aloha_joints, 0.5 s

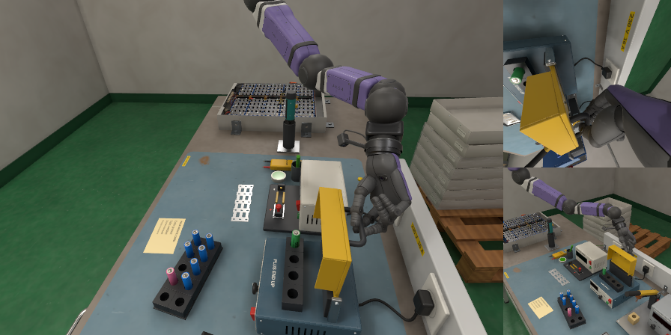R joints -35 58 44 48 -50 -142, 733 264 245, 81 -54 -24, 17 60 -78, 3, tips 15 40 121, 23 56 121, 6 61 123, -8 30 74, -17 31 65. Torso joints 291. Base. Camera 1115 149 643, -79 -15 -59, -15 99 -5
[-0.605, 1.005, 0.775, 0.846, -0.871, -2.477, 0.03, 0.015, 0.040, 0.121, 0.023, 0.056, 0.121, 0.006, 0.061, 0.123, -0.008, 0.030, 0.074, -0.017, 0.031, 0.065, 0.291, 0.000, 0.000, 0.000]

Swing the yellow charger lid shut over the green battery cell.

[-0.411, 0.787, 1.240, 0.330, -1.134, -1.965, 0.00, 0.017, 0.058, 0.113, 0.022, 0.053, 0.120, 0.005, 0.046, 0.117, -0.008, 0.028, 0.066, -0.016, 0.031, 0.059, 0.291, 0.000, 0.000, 0.000]
